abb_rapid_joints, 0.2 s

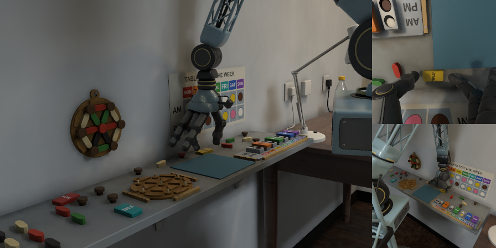R joints 36 34 16 123 -23 23 -66, 564 -209 42, 4 -2 -100, 42 91 0, 70, tips 0 -48 176, 30 125 157, 0 45 178, -30 125 157. Torso joints 489. Camera 172 947 340, 37 -91 -19, -93 -36 -4
MoveAbsJ [35.5,34.2,15.5,123.2,-23.1,22.8,-66.4], vmax, fine, tool0;
g_MoveTo 69.8;
Set_thumb [0.0,-47.9,176.3];
Set_index [30.3,124.8,156.9];
Set_middle [0.0,45.2,177.9];
Set_ring [-30.3,124.5,157.0];
Set_torso [489.3];

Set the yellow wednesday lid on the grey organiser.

MoveAbsJ [35.7,34.2,15.5,123.0,-23.2,22.9,-66.6], vmax, fine, tool0;
g_MoveTo 70.2;
Set_thumb [0.0,-47.9,175.9];
Set_index [30.3,124.6,157.0];
Set_middle [0.0,45.5,178.0];
Set_ring [-30.3,124.4,157.1];
